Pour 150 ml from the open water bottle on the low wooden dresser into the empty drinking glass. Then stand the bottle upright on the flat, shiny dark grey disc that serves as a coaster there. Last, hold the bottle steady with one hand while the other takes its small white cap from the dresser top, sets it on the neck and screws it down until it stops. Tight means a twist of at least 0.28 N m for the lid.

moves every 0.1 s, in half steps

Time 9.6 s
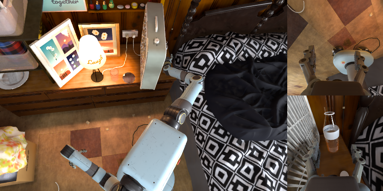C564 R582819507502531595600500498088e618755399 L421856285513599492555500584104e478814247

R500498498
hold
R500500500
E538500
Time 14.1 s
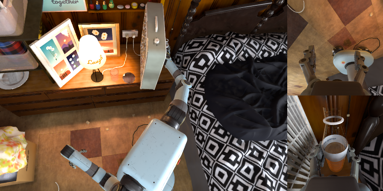C564 R579814528502530595600500498058e600774401 L421857285513599492555500584104e478814247

hold
hold
hold
hold
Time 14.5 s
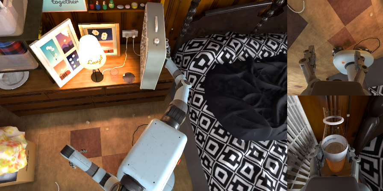C564 R579814528502531595600500498058e600774401 L421857285513599492555500584104e478814247

hold
R500496498
hold
hold
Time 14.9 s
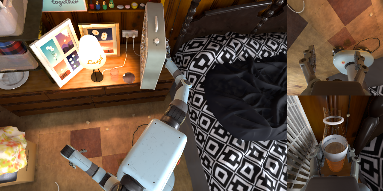C564 R579814528502531595600500498058e600774401 L421857285513599492555500584104e478814247

hold
R507494493502502500500
R517492486504506498500
R537488467507514495500
